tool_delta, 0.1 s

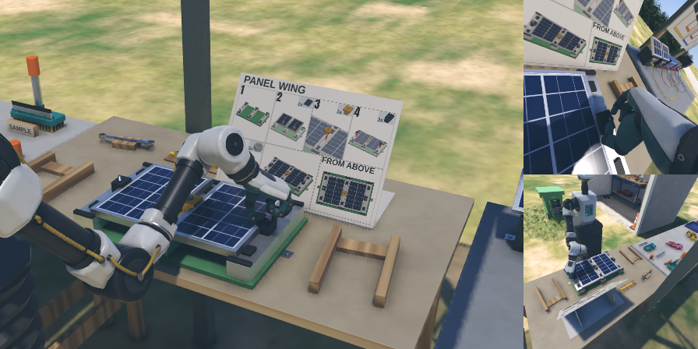R 29 737 1184, 0 100 -1, 95 1 30, 8, tips 17 30 105, 18 63 108, 7 44 66, -10 40 58, -22 40 52. Base. Camera 811, 1 47 88, 100 -2 0

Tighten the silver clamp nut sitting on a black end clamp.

R500501500499501440499t500500501i500500500m500499506r500500504l501499504 B500500500
